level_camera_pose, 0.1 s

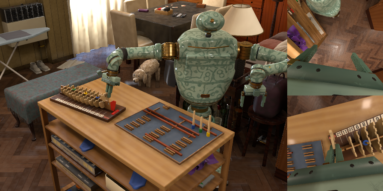R -215 864 1649, -20 95 -23, -73 1 68, 6. L 632 920 1626, 0 100 0, 100 0 0, 110. Base. Camera 1016, 0 47 88, 100 1 0
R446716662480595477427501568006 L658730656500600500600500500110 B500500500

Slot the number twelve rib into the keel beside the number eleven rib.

R447715673482595476420500559000
